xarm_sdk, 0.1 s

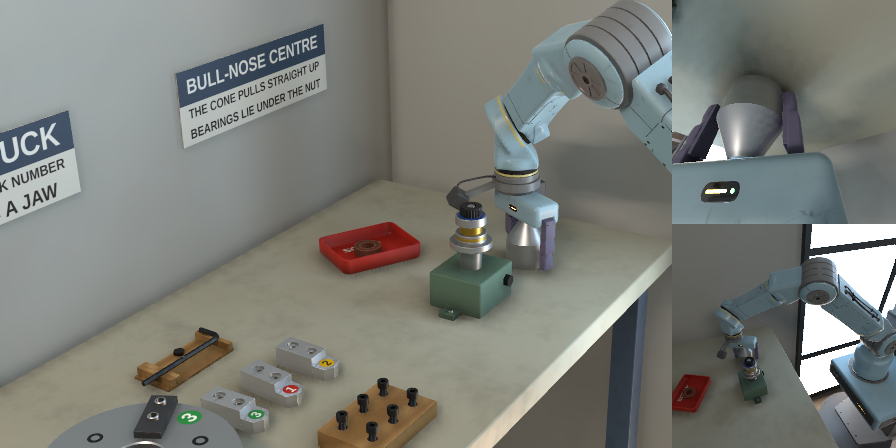R 578 -184 20, 0 0 -100, 89 -46 0, 72. Camera -92 1119 680, 56 -73 -39, -80 -59 -5
arm.set_servo_cartesian([577.7, -184.5, 19.6, -179.8, 0.0, 62.6])
arm.set_gripper_position(846)

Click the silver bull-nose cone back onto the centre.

arm.set_servo_cartesian([577.6, -184.5, 19.5, -179.8, 0.0, 62.6])
arm.set_gripper_position(374)
